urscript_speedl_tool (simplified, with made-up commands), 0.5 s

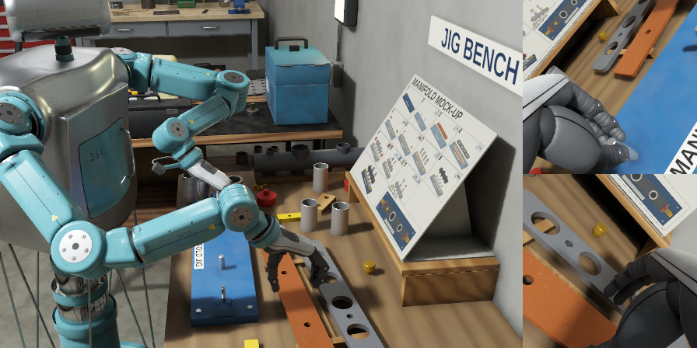R 61 657 892, 4 100 1, 97 -4 22, 63, tips 15 8 125, 21 86 125, 4 86 126. L -111 653 1159, 5 100 -4, -97 6 25, 2, tips 15 -38 124, 21 -56 125, 4 -54 125. Base. Camera 713, 0 43 90, 100 1 0

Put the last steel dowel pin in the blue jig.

right: speedl(in_tool([0.000, 0.000, 0.000, 0.00, 0.00, 0.00]), a=5)
right: rq_move(88)
right: set_thumb([0.000, 0.000, 0.000])
right: set_index([0.000, 0.000, 0.000])
right: set_middle([0.000, 0.000, 0.000])
left: speedl(in_tool([0.000, -0.001, 0.000, 0.00, 0.00, 0.00]), a=5)
left: rq_move(235)
left: set_thumb([0.000, 0.029, 0.009])
left: set_index([0.001, -0.021, 0.006])
left: set_middle([0.000, -0.014, 0.003])
set_base([0.000, 0.000, 0.000])
